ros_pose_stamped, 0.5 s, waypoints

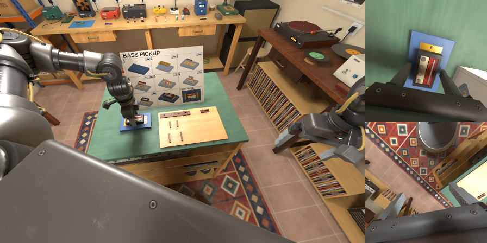R 390 -238 236, 0 0 -100, 0 100 0, 110. L 424 408 41, 0 0 -100, 87 49 0, 71. Base. Head 21 54. Camera 119 26 595, 55 21 -81, 35 -94 0
right_pose: {position: {x: 0.3904, y: -0.2380, z: 0.2362}, orientation: {x: -0.001, y: -1.000, z: 0.000, w: 0.000}}
right_gripper: {position: 0.1100}
left_pose: {position: {x: 0.4237, y: 0.4081, z: 0.0409}, orientation: {x: -0.506, y: -0.862, z: 0.001, w: 0.001}}
left_gripper: {position: 0.0710}
base: {forward: 0.0000, left: 0.0000, turn_left: 0.000}
head: {pan: 0.360, tilt: 0.945}

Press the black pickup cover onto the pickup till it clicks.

right_pose: {position: {x: 0.3906, y: -0.2380, z: 0.2359}, orientation: {x: -0.001, y: -1.000, z: 0.000, w: 0.000}}
left_pose: {position: {x: 0.4219, y: 0.4070, z: 0.0771}, orientation: {x: -0.507, y: -0.862, z: 0.000, w: 0.001}}
